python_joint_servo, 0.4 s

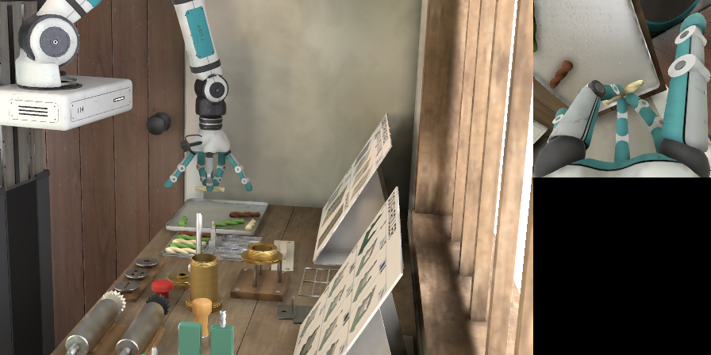R joints -45 38 125 1 16 -64, 345 286 884, 0 0 -100, -31 95 0, 11, tips 0 -13 147, 104 -34 137, 8 12 146, -8 12 147, -100 -33 139. Torso joints 794. Base. Camera 1112 -1691 1423, -29 93 -24, 95 30 2
arm.servo_j([-0.782, 0.671, 2.184, 0.016, 0.286, -1.114])
arm.gripper.move(0.011)
arm.move_thumb(0.000, -0.013, 0.147)
arm.move_index(0.104, -0.034, 0.137)
arm.move_middle(0.008, 0.012, 0.146)
arm.move_ring(-0.008, 0.012, 0.147)
arm.move_little(-0.100, -0.033, 0.139)
torso.move(0.794)
base.move(0.000, 0.000, 0.000)

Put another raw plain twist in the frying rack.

arm.servo_j([-0.705, 0.616, 2.214, 0.000, 0.309, -1.015])
arm.gripper.move(0.000)
arm.move_thumb(0.000, -0.008, 0.144)
arm.move_index(0.105, -0.034, 0.137)
arm.move_middle(0.006, 0.009, 0.145)
arm.move_ring(-0.006, 0.008, 0.145)
arm.move_little(-0.097, -0.032, 0.141)
